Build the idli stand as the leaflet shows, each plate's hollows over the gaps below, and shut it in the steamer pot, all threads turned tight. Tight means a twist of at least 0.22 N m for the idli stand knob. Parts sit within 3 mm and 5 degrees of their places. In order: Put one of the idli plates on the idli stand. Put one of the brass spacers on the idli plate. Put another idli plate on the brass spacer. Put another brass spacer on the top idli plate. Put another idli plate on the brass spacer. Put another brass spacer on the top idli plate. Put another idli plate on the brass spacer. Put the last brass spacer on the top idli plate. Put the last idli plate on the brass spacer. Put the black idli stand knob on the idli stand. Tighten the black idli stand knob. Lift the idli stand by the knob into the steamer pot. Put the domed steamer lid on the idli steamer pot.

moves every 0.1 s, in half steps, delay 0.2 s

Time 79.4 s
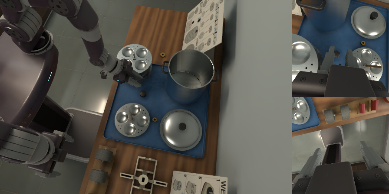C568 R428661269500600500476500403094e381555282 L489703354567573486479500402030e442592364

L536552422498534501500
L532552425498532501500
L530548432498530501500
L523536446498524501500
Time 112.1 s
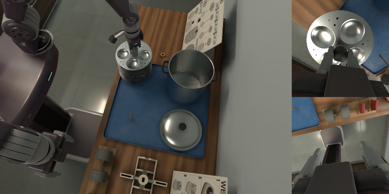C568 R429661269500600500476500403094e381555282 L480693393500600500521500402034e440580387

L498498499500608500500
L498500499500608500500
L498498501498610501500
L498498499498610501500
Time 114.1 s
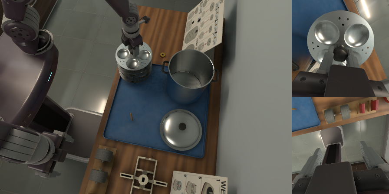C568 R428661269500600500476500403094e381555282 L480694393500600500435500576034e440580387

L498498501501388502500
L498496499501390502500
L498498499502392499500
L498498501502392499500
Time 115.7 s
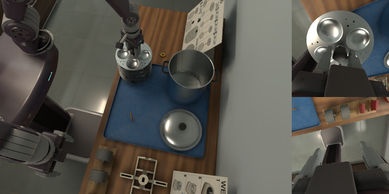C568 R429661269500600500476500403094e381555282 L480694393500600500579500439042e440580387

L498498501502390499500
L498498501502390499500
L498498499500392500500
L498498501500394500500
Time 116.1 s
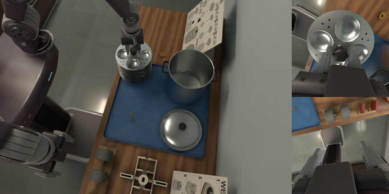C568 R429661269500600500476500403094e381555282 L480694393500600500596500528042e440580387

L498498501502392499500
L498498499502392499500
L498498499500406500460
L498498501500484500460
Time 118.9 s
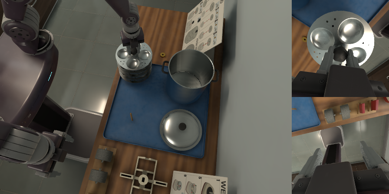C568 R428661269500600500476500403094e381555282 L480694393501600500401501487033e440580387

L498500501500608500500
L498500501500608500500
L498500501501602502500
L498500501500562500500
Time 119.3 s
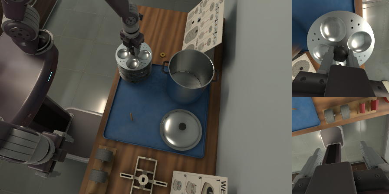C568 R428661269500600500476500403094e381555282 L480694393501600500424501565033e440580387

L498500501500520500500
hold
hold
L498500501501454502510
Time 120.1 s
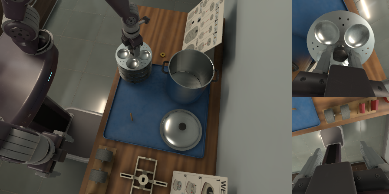C568 R429661269500600500476500403094e381555282 L480694393500600500434500575043e440580387

L498496499500392500500
L498498501500392500500
L498498501500390500500
L498498501500392500500
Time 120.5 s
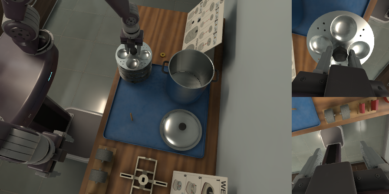C568 R428661269500600500476500403094e381555282 L480694393500600500400500502042e440580387

L498498499500392500500
L498498499500392500500
L498498499500392500500
L498498501501390502500
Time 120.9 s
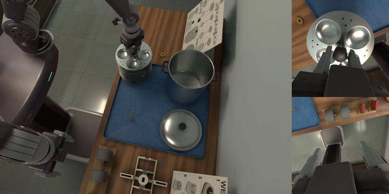C568 R429661269500600500476500403094e381555282 L480694393500600500432500427042e440580387

L498498501501390502500
L498500501500392500500
L498498499502392499500
L498498499502392499500
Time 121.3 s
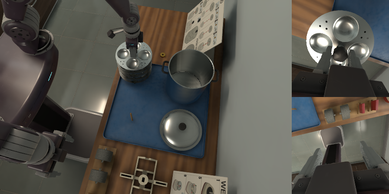C568 R429661269500600500476500403094e381555282 L480694393500600500508500400042e440580387

L498498499499392498500
L498498501499392498500
L498498501500392500500
L498498501500392500500
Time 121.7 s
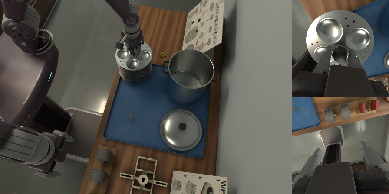C568 R429661269500600500476500403094e381555282 L480694393500600500579500439042e440580387

L498498499500392500500
L498498499500392500500
L498498501500392500500
L498498501502392499500
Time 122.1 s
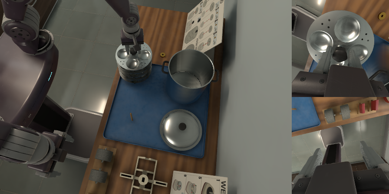C568 R429661269500600500476500403094e381555282 L480694393500600500598500518042e440580387

L498498499502390499500
L498498499500392500500
L498498501500408500460
L498498501500484500460
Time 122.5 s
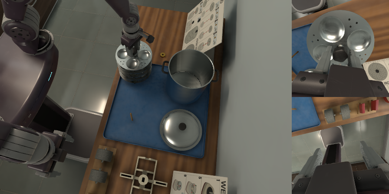C568 R429661269500600500476500403094e381555282 L480694393500600500553500585042e440580387

L498498501500566500490
L498498501500602500490
L498498499500608500490
L498498499500608500500
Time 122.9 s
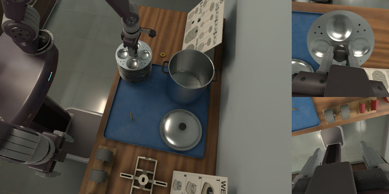C568 R429661269500600500476500403094e381555282 L480694393500600500541500591034e440580387

L498498501500610500500
L498498501498610501500
L498498499498608501500
L498498499498610501500
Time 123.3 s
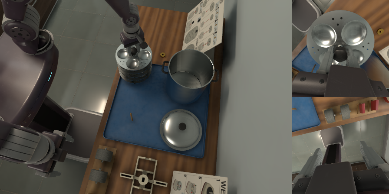C568 R429661269500600500476500403094e381555282 L480694393500600500595500531034e440580387

L498498501498608501500
L498498499498608501500
L498498499498608501500
L498498501498608501500
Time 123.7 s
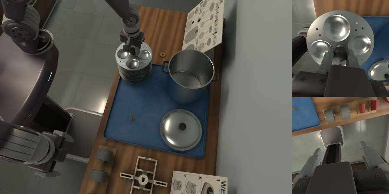C568 R429661269500600500476500403094e381555282 L480694393500600500582500442034e440580387

L498498499498610501500
L498498499500610500500
L498498499498608501500
L498498501498608501500
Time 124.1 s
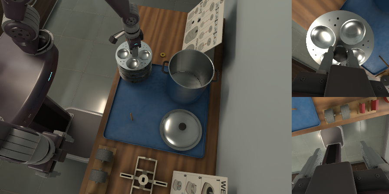C568 R429661269500600500476500403094e381555282 L480694393500600501512501401034e440580387

L498498499498610501500
L498498499498608501500
L498498499498608501500
L498498499498608501500
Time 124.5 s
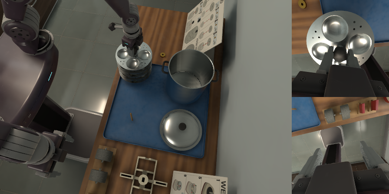C568 R429661269500600500476500403094e381555282 L480694393500600501443501418034e440580387

L498498499498608501500
L498498499498608501500
L498498499499610502500
L498498501499608502500
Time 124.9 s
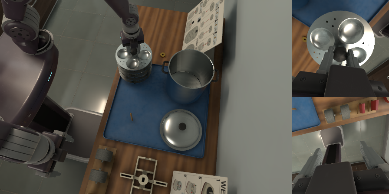C568 R429661269500600500476500403094e381555282 L480694393501600501401501487034e440580387

L498500501500608500500
L498500499500610500500
L498498501500602500500
L498498501500562500500
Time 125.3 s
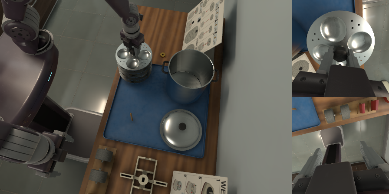C568 R429661269500600500476500403094e381555282 L480694393501600500424500564034e440580387

hold
hold
L498498499500500500500
L498498499500492500510
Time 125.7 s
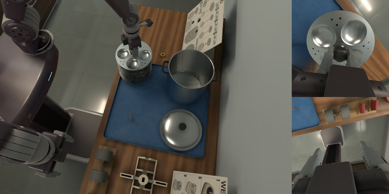C568 R429661269500600500476500403094e381555282 L480694393500600500463500593034e440580387

L498498501500454500508
L498498501500414500500
L498498499501396502500
L496498499501392502500
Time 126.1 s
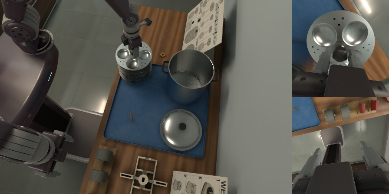C568 R429661269500600500476500403094e381555282 L480694393500600500449500586042e440580387

L498498501502392499500
L498498501502390499500
L498498499500390500500
L498498499500392500500
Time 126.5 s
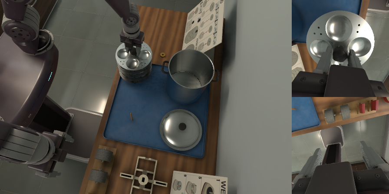C568 R429661269500600500476500403094e381555282 L480694393500600500403500523042e440581387

L498498501500392500500
L498498501500392500500
L498498501500390500500
L498500499500392500500
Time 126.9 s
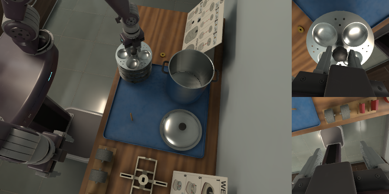C568 R429661269500600500476500403094e381555282 L480694393500600500418500443042e440580387

L498500499500392500500
L498498499501392502500
L498498501501394502500
L498498501500392500500
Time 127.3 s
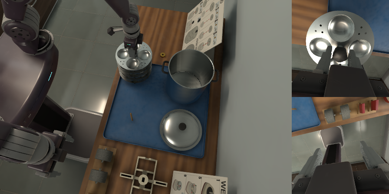C568 R429661269500600500476500403094e381555282 L480694393501600500488500401042e440581387

L498498501502390499500
L498496499502392499500
L498498499500390500500
L498498501499390498500
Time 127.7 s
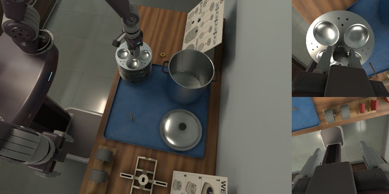C568 R429661269500600500476500403094e381555282 L480694393500600500564500423042e440581387

L498498501502392499500
L498498499500392500500
L498498499500392500500
L498498501500392500500
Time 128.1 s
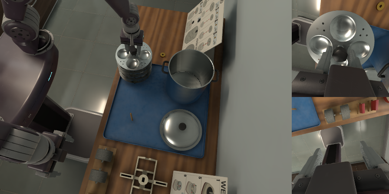C568 R429661269500600500476500403094e381555282 L480694393500600500600500496042e440581387

L498498501502392499500
L498498501502392499500
L498498499500394500500
L498498499500406500460
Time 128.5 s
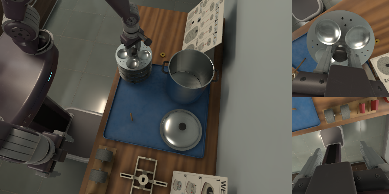C568 R429661269500600500476500403094e381555282 L480694393500600500570500572042e440581387

L498498501502482499460
L498498501500566500463
L498498501499602498500
L498498499499608498500
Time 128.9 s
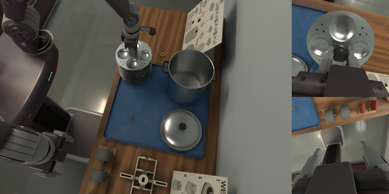C568 R429661269500600500476500403094e381555282 L480694393500600500524500597034e440581387

L498498499500608500500
L498498499500610500500
L498498499500610500500
L498498499500608500500
